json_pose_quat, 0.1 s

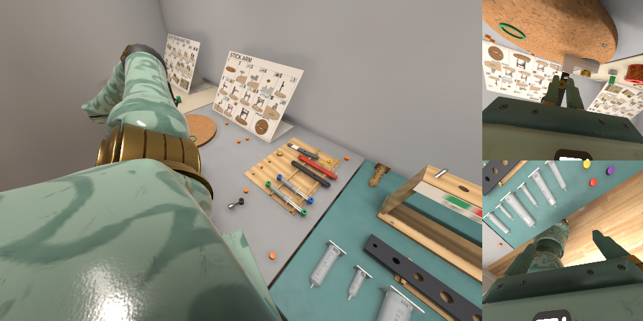R 346 -222 256, 0 0 -100, 0 -100 0, 110. L 105 777 91, 82 32 -47, -39 92 -7, 15. Base. Head 66 46. Camera 160 74 458, 28 64 -72, 91 -41 0
{"right": {"position": [0.346, -0.222, 0.256], "rotation": [0.000, -1.000, 0.000, 0.001], "gripper": 0.110}, "left": {"position": [0.105, 0.777, 0.091], "rotation": [0.508, -0.192, 0.836, 0.073], "gripper": 0.015}, "base": [0.000, 0.000, 0.000], "head": [1.151, 0.800]}

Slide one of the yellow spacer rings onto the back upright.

{"right": {"position": [0.347, -0.222, 0.256]}, "left": {"position": [0.106, 0.789, 0.086], "rotation": [0.499, -0.150, 0.850, 0.081], "gripper": 0.010}}
